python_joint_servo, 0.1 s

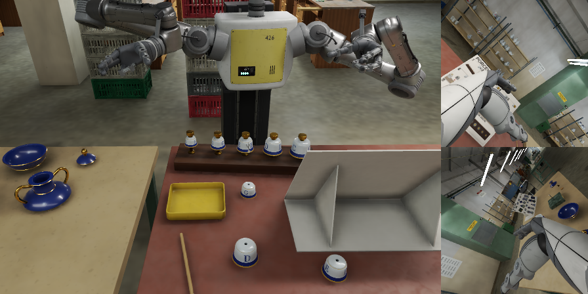R joints 29 108 -5 144 -141 95 8, 503 -447 1226, 100 -3 -6, -4 -98 -18, 104, tips 9 -10 133, 26 112 135, 7 113 135, -11 44 71. L joints 36 59 1 133 -128 58 -58, 555 147 1234, 41 -91 -6, -91 -41 3, 93, tips 10 3 134, 25 -104 137, 6 -108 135, -11 -43 72. Torso joints 677. Base. Camera 1397 -291 1505, -84 9 -53, 11 99 -1
right.servo_j([0.503, 1.882, -0.081, 2.513, -2.467, 1.666, 0.143])
right.gripper.move(0.104)
right.move_thumb(0.009, -0.010, 0.133)
right.move_index(0.026, 0.112, 0.135)
right.move_middle(0.007, 0.113, 0.135)
right.move_ring(-0.011, 0.044, 0.071)
left.servo_j([0.630, 1.028, 0.017, 2.325, -2.236, 1.015, -1.020])
left.gripper.move(0.093)
left.move_thumb(0.010, 0.003, 0.134)
left.move_index(0.025, -0.104, 0.137)
left.move_middle(0.006, -0.108, 0.135)
left.move_ring(-0.011, -0.043, 0.072)
torso.move(0.677)
base.move(0.000, 0.000, 0.000)

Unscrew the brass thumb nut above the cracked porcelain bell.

right.servo_j([0.503, 1.883, -0.081, 2.513, -2.467, 1.665, 0.144])
right.move_ring(-0.011, 0.044, 0.072)
left.servo_j([0.694, 1.047, -0.074, 2.328, -2.212, 1.039, -1.091])
left.gripper.move(0.079)
left.move_thumb(0.012, -0.006, 0.133)
left.move_index(0.026, -0.100, 0.136)
left.move_middle(0.006, -0.098, 0.135)
base.move(0.000, 0.000, 0.001)
